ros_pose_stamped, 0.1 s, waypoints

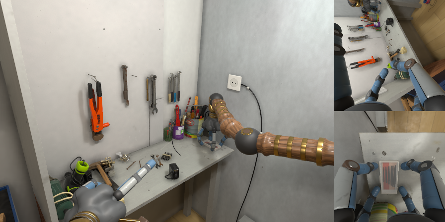R 861 -383 18, 0 0 -100, 71 71 0, 93, tips 0 -56 179, 56 0 178, 0 56 178, -56 0 179. L 601 410 251, 68 -59 -44, -68 -27 -69, 15, tips 0 17 179, 146 0 157, 0 -17 179, -141 0 162. Camera 144 607 694, 70 -61 -37, -65 -76 2
right_pose: {position: {x: 0.8606, y: -0.3827, z: 0.0178}, orientation: {x: 0.383, y: 0.924, z: -0.001, w: 0.002}}
right_gripper: {position: 0.0926}
right_thumb: {thumb_x: 0.0000, thumb_y: -0.0564, thumb_z: 0.1788}
right_index: {index_x: 0.0564, index_y: 0.0001, index_z: 0.1785}
right_middle: {middle_x: 0.0001, middle_y: 0.0558, middle_z: 0.1783}
right_ring: {ring_x: -0.0557, ring_y: -0.0002, ring_z: 0.1786}
left_pose: {position: {x: 0.6006, y: 0.4096, z: 0.2506}, orientation: {x: -0.594, y: 0.604, z: -0.530, w: 0.040}}
left_gripper: {position: 0.0152}
left_thumb: {thumb_x: 0.0000, thumb_y: 0.0174, thumb_z: 0.1791}
left_index: {index_x: 0.1460, index_y: 0.0000, index_z: 0.1573}
left_middle: {middle_x: 0.0000, middle_y: -0.0174, middle_z: 0.1790}
left_ring: {ring_x: -0.1415, ring_y: 0.0001, ring_z: 0.1616}

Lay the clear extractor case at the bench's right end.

right_pose: {position: {x: 0.8604, y: -0.3832, z: 0.0167}, orientation: {x: 0.383, y: 0.924, z: 0.000, w: 0.003}}
right_gripper: {position: 0.0980}
right_thumb: {thumb_x: 0.0000, thumb_y: -0.0588, thumb_z: 0.1791}
right_index: {index_x: 0.0579, index_y: 0.0000, index_z: 0.1788}
right_middle: {middle_x: -0.0005, middle_y: 0.0594, middle_z: 0.1787}
right_ring: {ring_x: -0.0586, ring_y: -0.0004, ring_z: 0.1788}
left_pose: {position: {x: 0.6011, y: 0.4091, z: 0.2504}, orientation: {x: -0.593, y: 0.603, z: -0.532, w: 0.037}}
left_thumb: {thumb_x: 0.0000, thumb_y: 0.0172, thumb_z: 0.1791}
left_index: {index_x: 0.1456, index_y: 0.0000, index_z: 0.1578}
left_middle: {middle_x: 0.0000, middle_y: -0.0177, middle_z: 0.1791}
left_ring: {ring_x: -0.1454, ring_y: 0.0001, ring_z: 0.1576}
